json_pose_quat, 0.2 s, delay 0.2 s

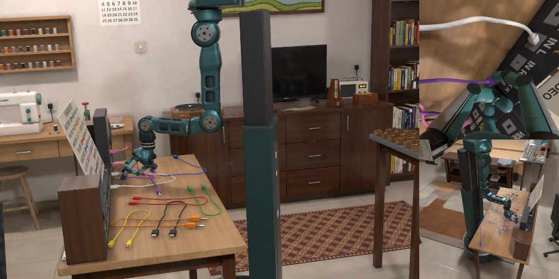R 451 53 36, 62 27 -74, 68 30 67, 23, tips 0 30 106, 13 7 149, -13 7 150. Base. Camera -365 1795 628, 24 -94 -23, -97 -24 -5
{"arm": {"position": [0.451, 0.053, 0.036], "rotation": [0.198, 0.508, 0.782, 0.303], "gripper": 0.023, "thumb": [0.000, 0.030, 0.106], "index": [0.013, 0.007, 0.149], "middle": [-0.013, 0.007, 0.150]}, "base": [0.000, 0.000, 0.000]}

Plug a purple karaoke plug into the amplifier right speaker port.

{"arm": {"position": [0.464, 0.058, 0.036], "rotation": [0.196, 0.505, 0.783, 0.305], "gripper": 0.008, "index": [-0.004, -0.002, 0.138], "middle": [0.005, -0.002, 0.138]}}
